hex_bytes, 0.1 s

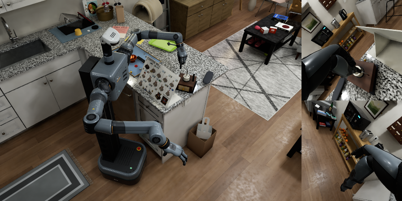R 109 1180 706, 0 100 0, 97 0 -24, 96, tips 16 -13 122, 29 106 123, 6 107 124, -18 107 121. L 234 1240 1676, 1 100 0, -40 0 91, 6, tips 17 -35 124, 24 -56 125, 6 -59 125, -14 -43 56. Base. Camera 1494, -2 71 70, 100 2 0

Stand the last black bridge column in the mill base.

80080080080080080000080080080080080080080080080080080080080A7FE8158087F5800FFF800800800800800800800800800800800800800800800
